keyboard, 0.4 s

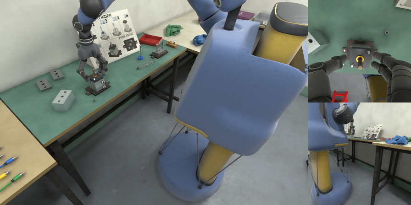R -300 525 751, -1 100 0, 62 0 79, 70, tips 0 -47 175, 15 46 176, -15 45 177. Base. Camera 1420, 3 69 72, 100 -4 0

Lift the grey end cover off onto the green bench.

> f13
